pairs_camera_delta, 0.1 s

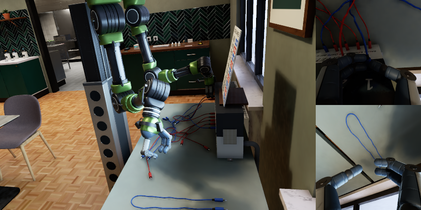R 7 181 825, 25 93 27, 63 -37 68, 24, tips 0 -21 129, 12 20 130, -12 20 131. L 341 -49 1469, 19 94 29, 41 -34 85, 3, tips 0 10 126, 12 -12 130, -12 -9 131. Base. Camera 679, -11 -93 -36

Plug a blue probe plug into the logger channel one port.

R: position x=+2 y=+1 z=+0 rotation rx=+0.1 ry=-0.1 rz=+0.2 grip=+1 thumb thumb_x=+0 thumb_y=+0 thumb_z=+1 index index_x=+0 index_y=+0 index_z=+0 middle middle_x=+0 middle_y=+0 middle_z=+0 | L: position x=+1 y=+1 z=-1 rotation rx=-0.1 ry=+0.2 rz=-0.2 grip=-3 thumb thumb_x=+0 thumb_y=-13 thumb_z=-8 index index_x=+0 index_y=+13 index_z=-7 middle middle_x=+0 middle_y=+14 middle_z=-9 | base forward=+0 left=+0 turn_left=+0.0
